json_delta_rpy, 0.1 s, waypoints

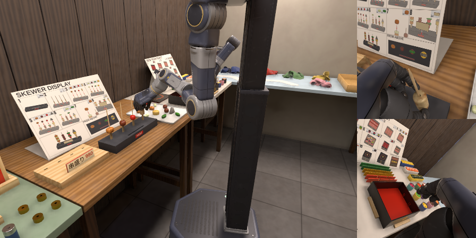R 41 -560 253, 15 -31 -94, 40 -85 34, 96, tips 15 -12 123, 21 106 124, 4 106 125, -13 107 122, -28 104 102. L 412 -59 103, 21 -36 -91, -89 -46 -3, 20, tips 15 -22 124, 16 -72 126, 7 -43 68, -10 -42 60, -21 -39 55. Base. Camera 40 967 497, 16 -91 -39, -99 -17 -1

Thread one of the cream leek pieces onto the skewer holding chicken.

{"right": {"position": {"x": -0.1, "y": -0.2, "z": -0.1}, "rotation": {"roll": 0.0, "pitch": 0.1, "yaw": 0.4}, "thumb": {"thumb_x": -0.1, "thumb_y": 0.0, "thumb_z": 0.0}}, "left": {"position": {"x": -1.8, "y": 2.2, "z": 22.9}, "grip": 0.22, "thumb": {"thumb_x": 0.1, "thumb_y": 0.2, "thumb_z": 0.0}, "index": {"index_x": -1.0, "index_y": -0.4, "index_z": -1.0}, "middle": {"middle_x": -1.0, "middle_y": -0.6, "middle_z": 5.3}, "ring": {"ring_x": 0.0, "ring_y": 1.4, "ring_z": 5.1}, "little": {"little_x": 0.0, "little_y": 0.1, "little_z": 2.8}}, "base": {"forward": -0.3, "left": 0.0, "turn_left": 0.0}}
